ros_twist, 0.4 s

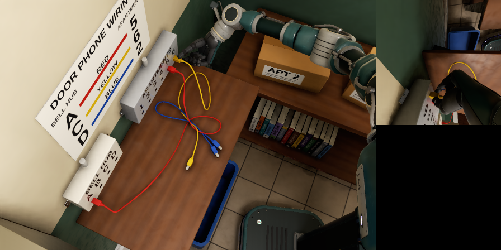R 533 -490 106, 85 53 -2, -8 10 -99, 1, tips 13 36 123, 16 58 126, 6 45 62, -10 43 56, -22 42 51. Base. Camera 413 198 1112, 6 -40 -91, -99 -13 -1

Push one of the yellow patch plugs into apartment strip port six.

twist: {linear: {x: -0.001, y: 0.000, z: 0.001}, angular: {x: 0.00, y: 0.00, z: 0.00}}
gripper: {position: 0.005}
thumb: {thumb_x: -0.005, thumb_y: -0.037, thumb_z: 0.011}
index: {index_x: -0.005, index_y: 0.043, index_z: 0.012}
middle: {middle_x: 0.000, middle_y: 0.000, middle_z: 0.000}
ring: {ring_x: 0.000, ring_y: 0.000, ring_z: 0.000}
little: {little_x: 0.000, little_y: 0.000, little_z: 0.000}
cmd_vel: {linear: {x: 0.000, y: 0.000}, angular: {z: -0.002}}
